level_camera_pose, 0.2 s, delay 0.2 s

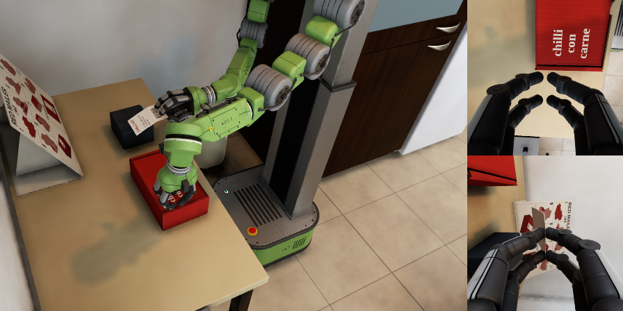R -131 906 1097, -86 8 -50, -7 -100 -4, 0, tips 18 -6 146, 18 6 146, -18 6 147, -18 -6 147. L -61 905 743, -9 98 15, 86 0 52, 4, tips 18 10 146, 18 -10 147, -18 -10 146, -18 10 146. Base. Camera 1062, 8 70 71, 99 -11 0
R467727524414508450493400496000t500500500i500500500m500500500r500500500 L485726436491598515586500552004t500500500i500500500m500500500r500500500 B500500500

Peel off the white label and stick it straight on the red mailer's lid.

R475727501415517450486401491000t500505498i500492496m500490495r500511495 Li500499500r500500501
